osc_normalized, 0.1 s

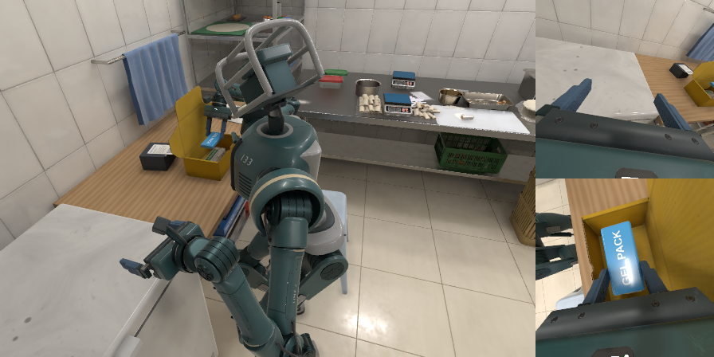R 191 -448 130, 28 46 -84, 87 -50 1, 54. L 367 259 258, 68 -64 -34, -68 -74 3, 110. Base. Camera 204 747 753, -16 -79 -59, -98 21 -2

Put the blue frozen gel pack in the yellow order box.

[0.004, 0.002, -0.002, 0.000, 0.000, 0.000, 0.16, 0.000, 0.000, 0.000, 0.000, 0.000, 0.000, -1.00, 0.000, 0.000, 0.000]
